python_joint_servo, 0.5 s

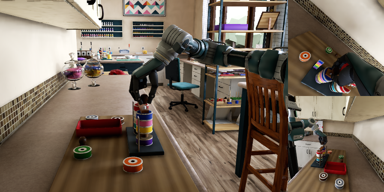R joints 98 40 -82 111 -110 77 -126, 539 -24 176, 0 0 -100, 94 34 1, 13, tips 15 31 124, 24 59 126, 6 59 125, -10 41 59, -22 41 54. Torso joints 685. Base. Camera 373 746 366, 21 -95 -22, -98 -21 0
arm.servo_j([1.703, 0.691, -1.431, 1.945, -1.916, 1.347, -2.195])
arm.gripper.move(0.013)
arm.move_thumb(0.015, 0.031, 0.124)
arm.move_index(0.024, 0.059, 0.126)
arm.move_middle(0.006, 0.059, 0.125)
arm.move_ring(-0.010, 0.041, 0.059)
arm.move_little(-0.022, 0.041, 0.054)
torso.move(0.685)
base.move(0.000, 0.000, 0.000)

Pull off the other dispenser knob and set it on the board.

arm.servo_j([1.721, 0.685, -1.417, 1.930, -1.890, 1.364, -2.210])
arm.gripper.move(0.001)
arm.move_thumb(0.018, 0.053, 0.116)
arm.move_index(0.021, 0.045, 0.121)
arm.move_middle(0.006, 0.050, 0.121)
arm.move_ring(-0.010, 0.043, 0.057)
arm.move_little(-0.022, 0.042, 0.051)
